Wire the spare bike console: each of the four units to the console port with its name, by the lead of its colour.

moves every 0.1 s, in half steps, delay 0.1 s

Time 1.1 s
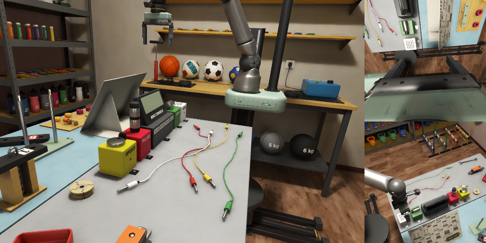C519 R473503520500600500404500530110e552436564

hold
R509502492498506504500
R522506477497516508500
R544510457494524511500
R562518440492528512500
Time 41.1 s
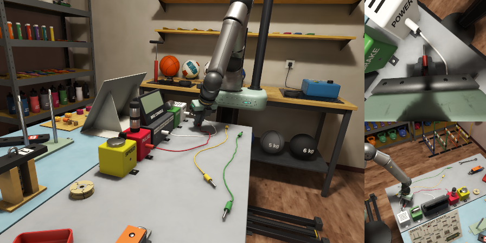C519 R523588497482591537590500544012e561456512

R495468486500498500500
R488450473500490500500
R482442457500480500500
R477450440500476500500
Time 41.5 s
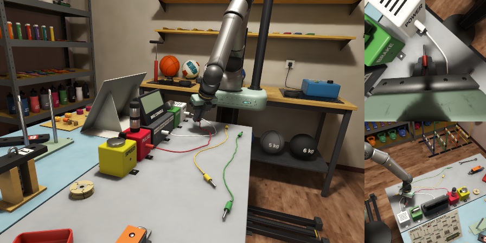C519 R521578491480591535586500551012e562452516

R472466425500476500500
R470482419500478500500e485522481
R470492417500478500500e481530474
R470498414500476500500e483536470
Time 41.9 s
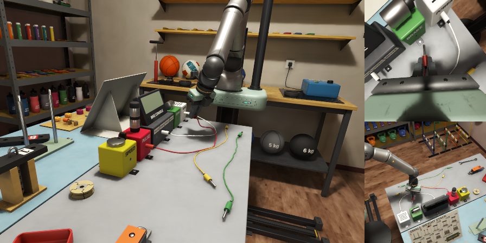C519 R514573471473591531575499567012e559456512

R468500415499476501500e483540470
R468502415499476501500
R468500415499476501500
R468500415500476500500
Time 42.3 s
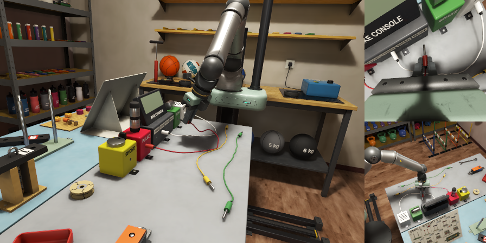C519 R507573452468591525561500579012e556465506

R468502415500476500500
R467506416499476501500
R467510419497476500500
R470518435499476499500
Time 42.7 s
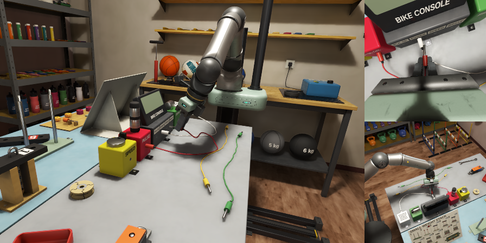C519 R500574436464591520548500588012e551479499

R474526454500476500500
R483524475499478501500
R490520493499478501500
R497512500
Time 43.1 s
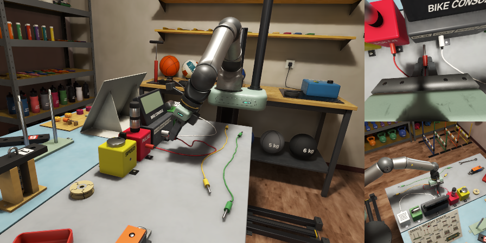C519 R496579429461591513531500595012e549485497

R501504501500496500500
hold
hold
R494500503
